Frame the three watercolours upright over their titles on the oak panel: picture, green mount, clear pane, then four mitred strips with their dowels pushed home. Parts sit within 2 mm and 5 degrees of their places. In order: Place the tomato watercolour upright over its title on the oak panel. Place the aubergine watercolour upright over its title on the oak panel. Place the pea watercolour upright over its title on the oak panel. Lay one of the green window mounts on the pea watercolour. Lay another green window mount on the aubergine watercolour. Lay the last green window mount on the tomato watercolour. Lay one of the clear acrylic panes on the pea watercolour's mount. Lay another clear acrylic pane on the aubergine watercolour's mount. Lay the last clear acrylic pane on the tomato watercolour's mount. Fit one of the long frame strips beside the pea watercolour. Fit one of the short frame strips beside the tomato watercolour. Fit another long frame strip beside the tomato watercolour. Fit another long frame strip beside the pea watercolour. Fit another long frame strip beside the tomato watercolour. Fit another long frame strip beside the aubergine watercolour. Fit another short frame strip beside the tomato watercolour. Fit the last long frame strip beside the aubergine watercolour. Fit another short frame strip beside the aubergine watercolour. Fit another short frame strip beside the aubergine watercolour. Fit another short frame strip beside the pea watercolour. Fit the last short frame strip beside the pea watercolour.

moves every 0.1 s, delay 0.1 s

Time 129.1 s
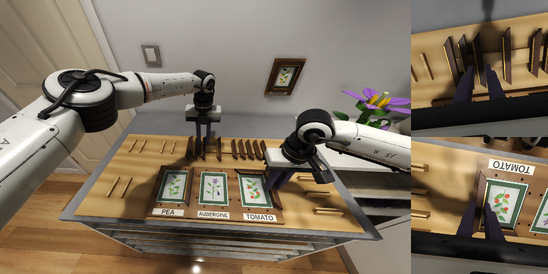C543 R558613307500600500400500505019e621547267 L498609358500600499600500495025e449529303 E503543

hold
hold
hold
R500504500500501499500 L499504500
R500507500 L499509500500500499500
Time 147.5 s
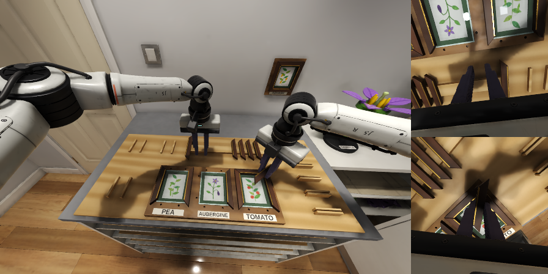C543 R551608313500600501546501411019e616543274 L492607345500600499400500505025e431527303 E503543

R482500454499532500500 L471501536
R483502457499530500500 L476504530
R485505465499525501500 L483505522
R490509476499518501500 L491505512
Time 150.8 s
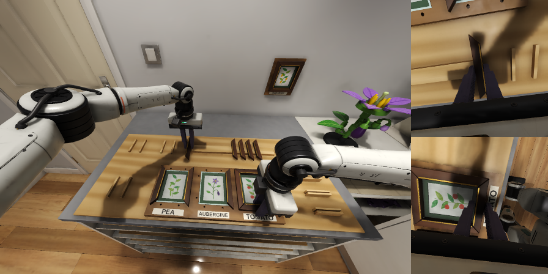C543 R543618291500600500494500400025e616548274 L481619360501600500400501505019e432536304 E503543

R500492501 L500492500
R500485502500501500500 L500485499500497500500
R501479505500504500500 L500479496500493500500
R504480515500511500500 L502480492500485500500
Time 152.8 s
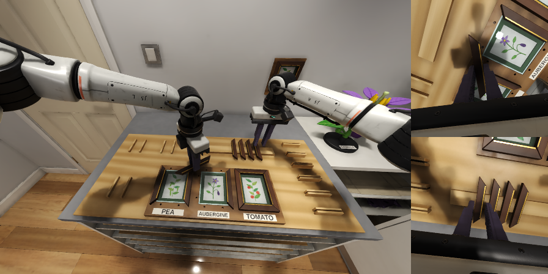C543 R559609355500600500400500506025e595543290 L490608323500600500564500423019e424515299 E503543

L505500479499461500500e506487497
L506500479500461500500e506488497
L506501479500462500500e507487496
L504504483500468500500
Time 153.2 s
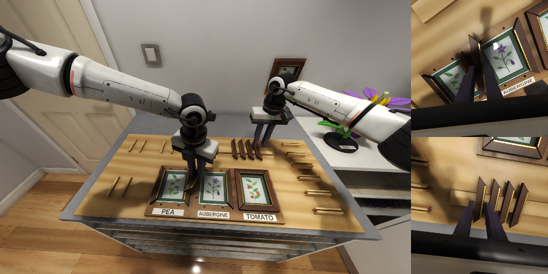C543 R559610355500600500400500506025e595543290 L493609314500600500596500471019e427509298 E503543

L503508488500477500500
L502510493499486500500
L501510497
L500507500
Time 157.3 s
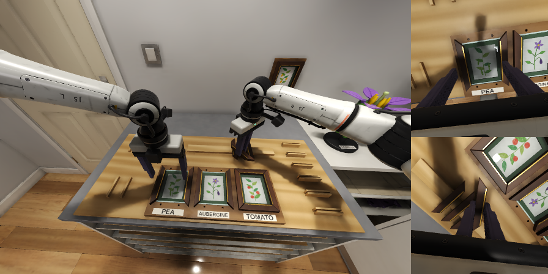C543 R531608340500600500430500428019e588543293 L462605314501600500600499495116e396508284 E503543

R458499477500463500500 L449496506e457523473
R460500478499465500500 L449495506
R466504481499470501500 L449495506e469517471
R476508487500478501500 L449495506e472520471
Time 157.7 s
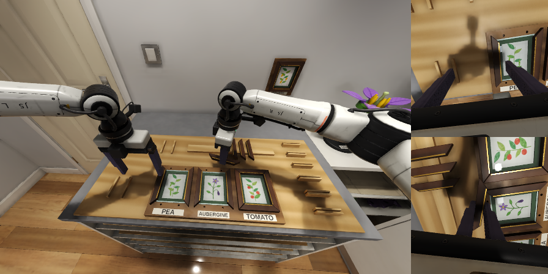C543 R513608330501600500478500402019e579543296 L440603316501600500600499494116e379517271 E503543

R486510493500488500500 L449496505e477515471
R494510497500495500500 L449496506
R499507499 L451495506
L453495505
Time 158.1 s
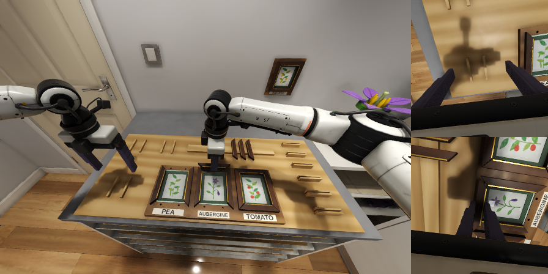C543 R508612327500600500495500400019e577545296 L417601319501600500600499495116e370523259 E503543

L461496504
L474498503
L486499502
hold
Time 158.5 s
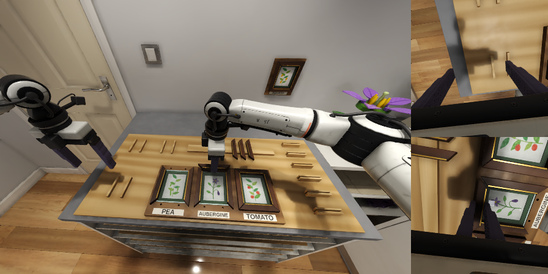C543 R508613327500600500495500400019e577545296 L402599320501600500600499495116e367526253 E503543

L499500500
hold
hold
R500504500
R500507500500501500500
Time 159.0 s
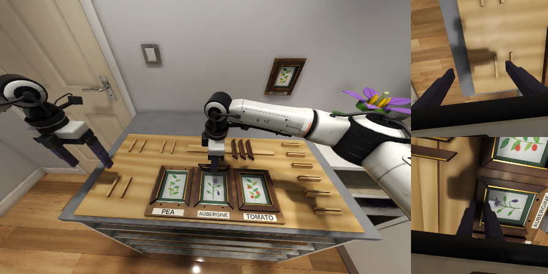C543 R508613327500600500495500400019e577545296 L401599320500600500600500495116e367526253 E503543

R500506499
R500504498
R500503498
R500503499
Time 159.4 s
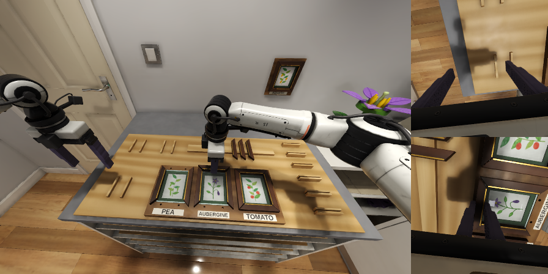C543 R508615327500600500494500400019e577546296 L402599320500600500600500495116e367526253 E503543

hold
R500502501
hold
R501503501
R500505500
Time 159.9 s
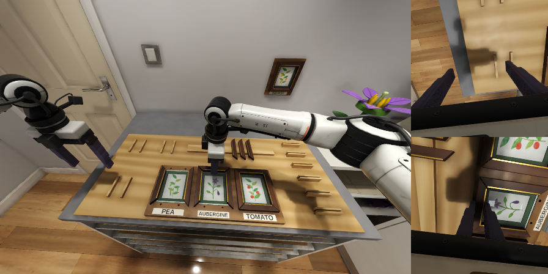C543 R508616327500600500494500400019e577547296 L402599320500600500600500495116e367526254 E503543

R500508500
hold
hold
R500502500500500500510
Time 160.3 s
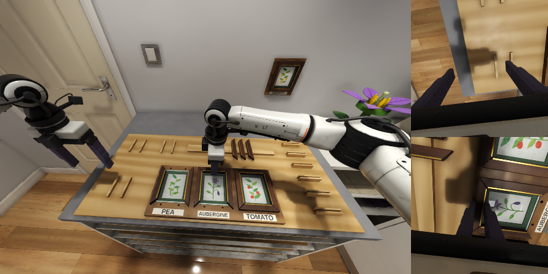C543 R508617327500600500494500400019e577548296 L402599320500600500600500495116e367526254 E503543

R500502500500500500506
hold
hold
hold
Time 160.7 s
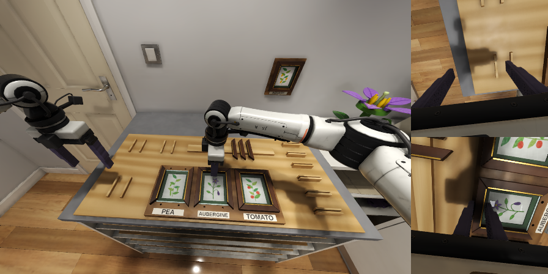C543 R508618326500600500494500400025e577548296 L402599320500600500600500495116e367526254 E503543

hold
R500498501
R500494501
R500489500
R502483501500497500500
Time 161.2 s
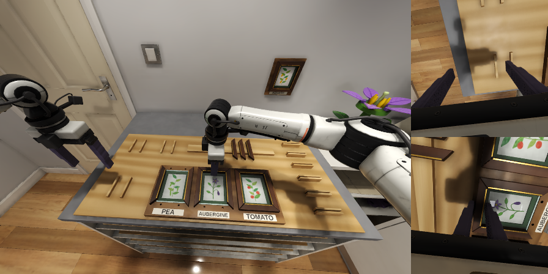C543 R508616327500600500494500400025e577547296 L402599320500600500600500495116e367526253 E503543

R506479504500493500500
R515482510500485500500
R522488516500476500500
R529495520500469500500
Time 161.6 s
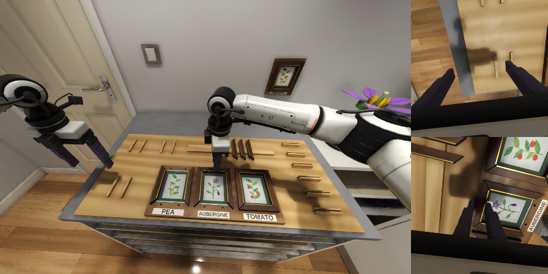C543 R513608330500600500511500401025e581542295 L402599320500600500600500495116e367526254 E503543

R533498523500465500500
R534499523500464500500
R534499523500464499500
R534500524500463499500
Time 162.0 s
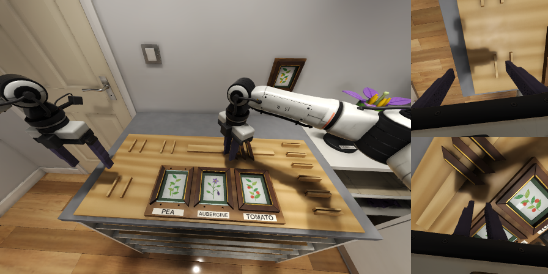C543 R527607340499600500559500420025e587541293 L402599320500600500600500495116e367526253 E503543

R533500524500463500500
R534500523500463500500
R533500523501464500500
R528502520501469499500
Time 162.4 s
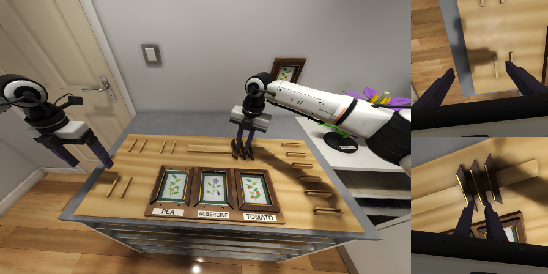C543 R542607350499600499593500463025e590540292 L402599320500600500600500495116e367526253 E503543

R522504516501476499500
R513505509500485500500
R506505504500493500500
hold
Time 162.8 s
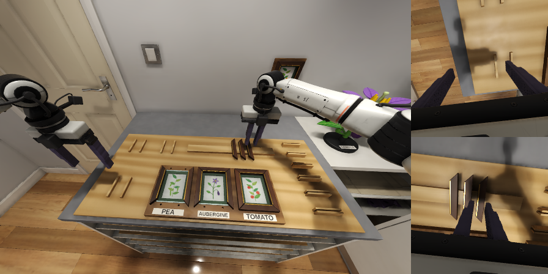C543 R550609356499600499600501493025e590541292 L402599320500600500600500495116e367526253 E503543

R500501500
hold
hold
hold
R500505500
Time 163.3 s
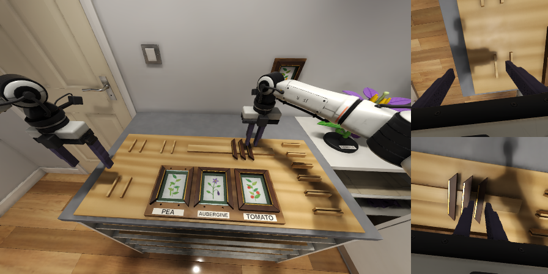C543 R550609356500600500600500494025e590541292 L402599320500600500600500495116e367526253 E503543

R500510500
R500513500
R500514500
R500514500
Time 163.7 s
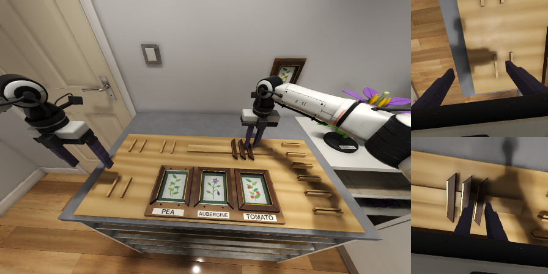C543 R551614356500600500600500494025e590544292 L402599320500600500600500495116e367526253 E503543

R500511500
R500507500
R500504500
R500502500
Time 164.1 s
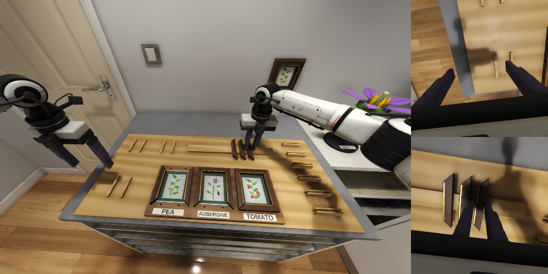C543 R551618356500600500600500494025e590545292 L402599320500600500600500495116e367526253 E503543

R500501500
R500501500500500499483
R500500500
hold
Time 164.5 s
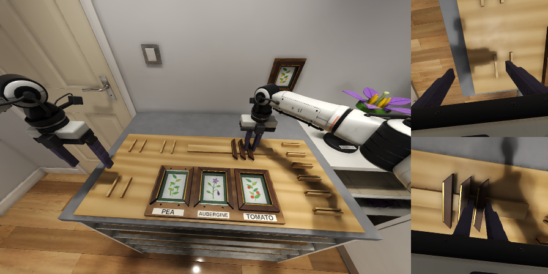C543 R551619356501600500600499494022e590545292 L402599320500600500600500495116e367526253 E503543

hold
hold
hold
R500495500
R500488499
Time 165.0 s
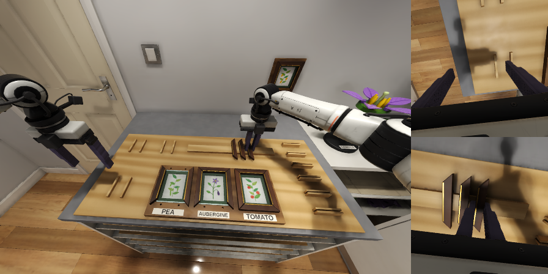C543 R551618356501600500600499494019e590545292 L402599320500600500600500495116e367526253 E503543

R497482495500503500500
R492479489500508500500
R484484477500516500500
R476490467500524501500
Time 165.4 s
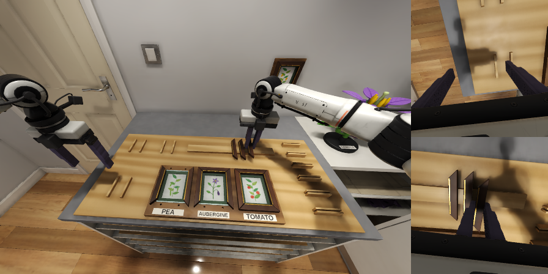C543 R547610350501600501598499481019e593542291 L402599320500600500600500495116e367526253 E503543

R472495460500529501500
R470498456499531501500
R469500455499532501500
R468500455499532500500
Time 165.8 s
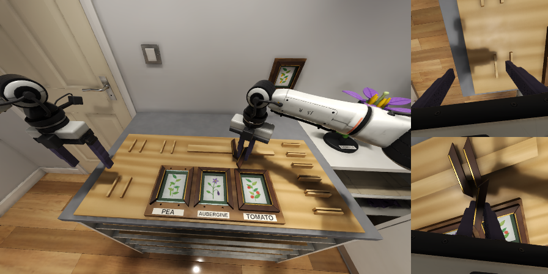C543 R534609332500600501580501439019e596542289 L402599320500600500600500495116e367526254 E503543

R468499455499532500500
R469499455499532501500
R469500455499533501500
R469500456499532501500
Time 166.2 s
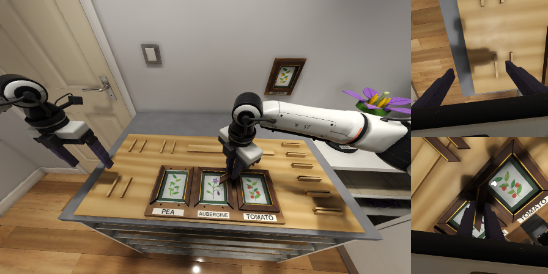C543 R520608312500600501542501409019e592544291 L402599320500600500600500495116e367526254 E503543

R470500458499531500500e481502508
R472501460499529500500e479502508
R479506469499523500500e482505506
R486510480499515501500
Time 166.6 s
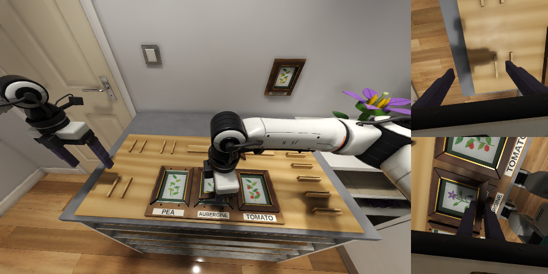C543 R508610295501600500502500400019e583546295 L402600320500600500600500495116e367526254 E503543

R493510491500508501500
R498508497
R500505500
hold
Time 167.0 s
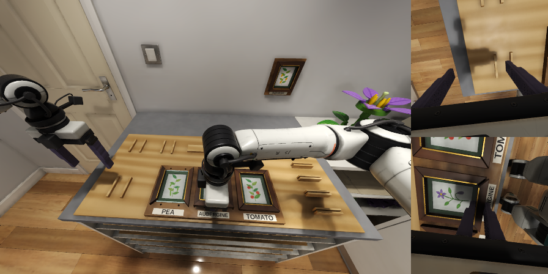C543 R506613293500600500494500400019e582548295 L402599320500600500600500495116e367526254 E503543

hold
R500500500
hold
R500503500
R500506500
R500506501
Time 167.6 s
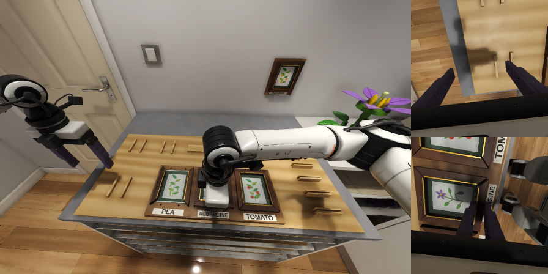C543 R506614293500600500495500400019e582548294 L402599320500600500600500495116e367526253 E503543

R500504502
R500503501
R500503501
R501502500
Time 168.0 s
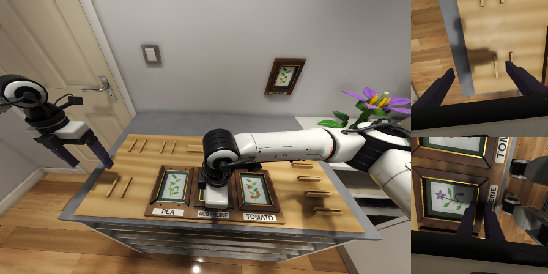C543 R506616293500600500495500400019e582549294 L402599320500600500600500495116e367526254 E503543

R501501499
R500502499
R499503500
R499504500
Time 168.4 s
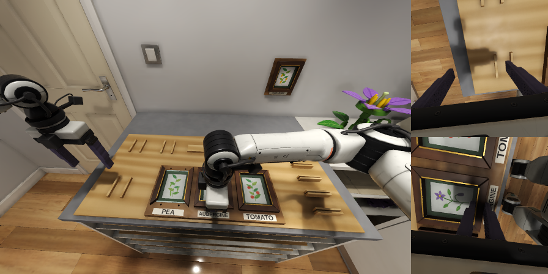C543 R507617293500600501494501400019e582550294 L402599320500600500600500495116e367526254 E503543

R500505500
hold
hold
R500501500499500499510
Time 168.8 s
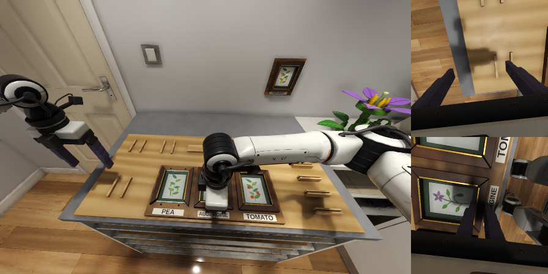C543 R506618293500600500495500400019e582550294 L402599320500600500600500495116e367526254 E503543

R500501500499500499506
R500501500500500500500
hold
hold
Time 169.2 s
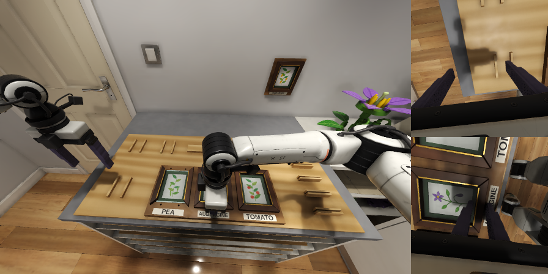C543 R506618293500600500495500400025e581550294 L402599320500600500600500495116e367526253 E503543

hold
hold
R500495500
R501488501500501500500
R503481505500504500500
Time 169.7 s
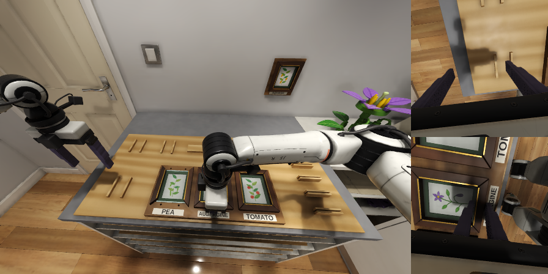C543 R506616293500600500494500400025e582549294 L402599320500600500600500495116e367526253 E503543

R506478510500508500500
R512482521500516500500
R519489533500524500500
R524496541500530500500
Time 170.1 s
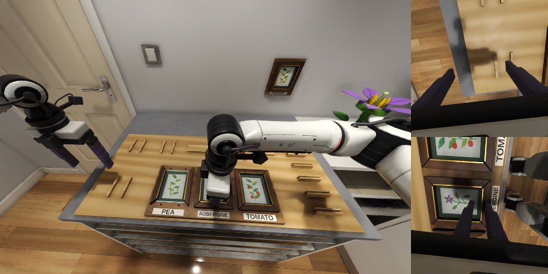C543 R511608300500600500476500403025e586545293 L402599320500600500600500495116e367526254 E503543

R527499546500534500500
R527499547500535500500
R527500547501535500500
R527500547501535499500
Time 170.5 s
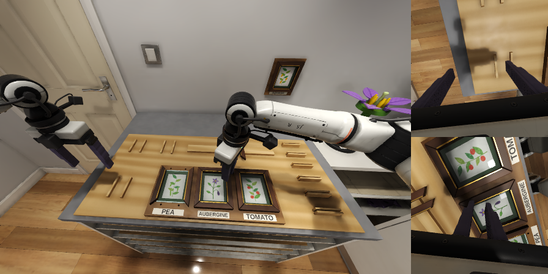C543 R522608320500600499431499428025e592545291 L402599320500600500600500495116e367526253 E503543

R527499547501535499500
R527499547501535500500
R526500546501534500500
R523502540501530500500
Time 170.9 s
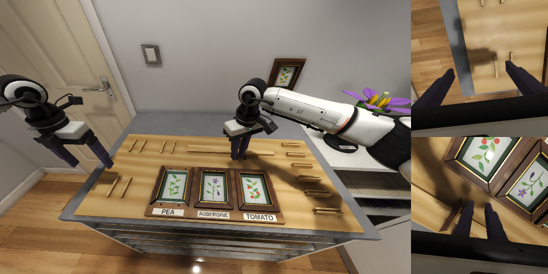C543 R535607341500600499403499474025e590544292 L402599320500600500600500495116e367526253 E503543

R518504532501524499500
R511505520501515499500
R505505510501507500500
hold
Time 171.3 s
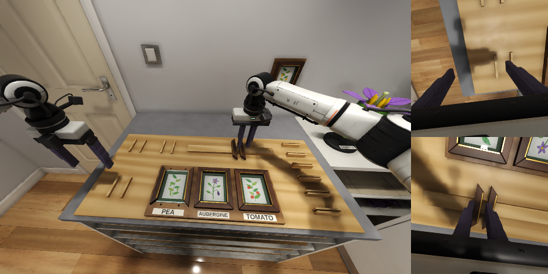C543 R541609353500600499400500505025e587544293 L402599320500600500600500495116e367526253 E503543

R500501501
hold
hold
hold
hold
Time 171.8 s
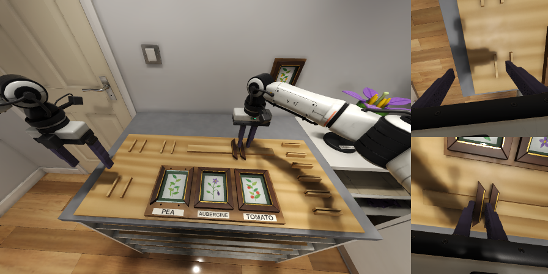C543 R542610353500600500400500506025e587544293 L402599320500600500600500495116e367526254 E503543

R500504500
R500509500
R500514499500500499500
R499515499
R499514500
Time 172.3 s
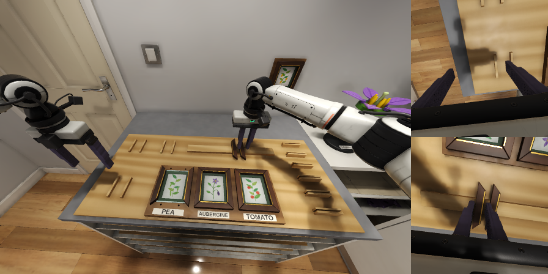C543 R542614353500600500400500506025e586547293 L402599320500600500600500495116e367526254 E503543

R500510500
R500507500
R500505500
hold
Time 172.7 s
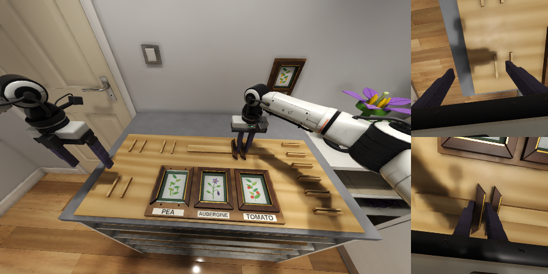C543 R541618353501600500400501506025e586548293 L402599320500600500600500495116e367526254 E503543

hold
R500500500500500500483
hold
hold
hold
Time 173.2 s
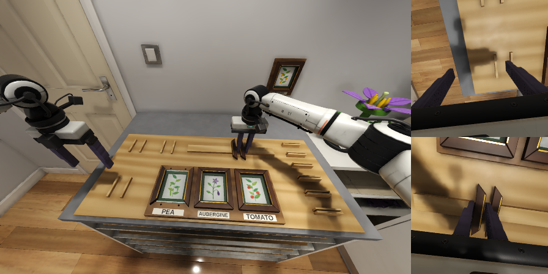C543 R541619353501600500400501506019e586548293 L402599320500600500600500495116e367526254 E503543

hold
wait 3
R500495500
R500489500500499500500
R496482499500497500500
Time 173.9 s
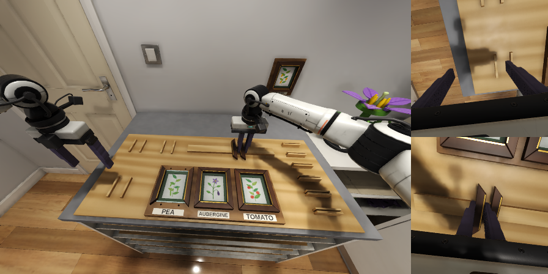C543 R541617353501600500400501506019e586547293 L402599320500600500600500495116e367526253 E503543

R489480496500493500500
R477483492500485500500
R467489487499477500500
R458494484499471500500
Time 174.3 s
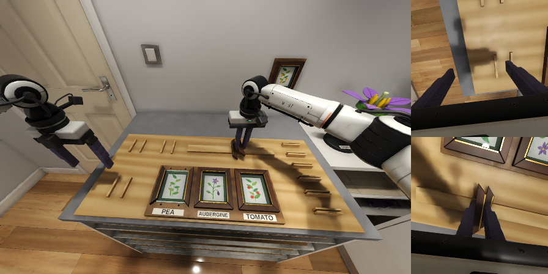C543 R534610351500600500401500488019e583544295 L402599320500600500600500495116e367526254 E503543

R454498483500469500500
R452500483500468501500
R452499483500468501500
R452499482500468501500
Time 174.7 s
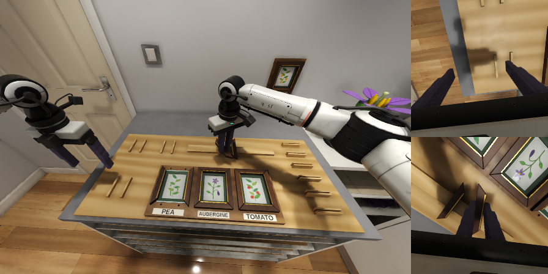C543 R514609343500600500417500444019e571544297 L402599320500600500600500495116e367526254 E503543

R452499482500467500500
R452499483500467500500
R452499483500468501500
R454500484500470501500
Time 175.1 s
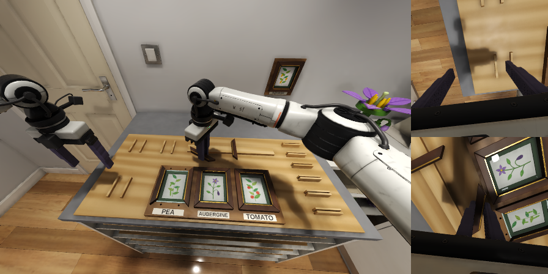C543 R492608335500600500455500411019e556543298 L402599320500600500600500495116e367526254 E503543

R459502485500472500500
R469506488500479500500
R480510493500486501500
R491510497500493501500
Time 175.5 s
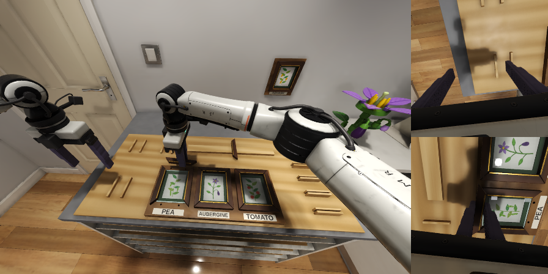C543 R477610329500600500491500400019e543543297 L402599320500600500600500495116e367526254 E503543

R497508499
R500504500
hold
hold
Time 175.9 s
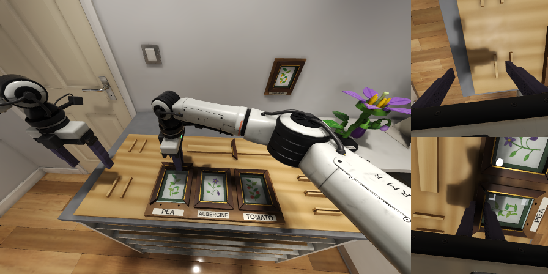C543 R475613329500600500495500400019e543545296 L402599320500600500600500495116e367526254 E503543

R501504500
R501507500501500500500
R501507499
R500504498
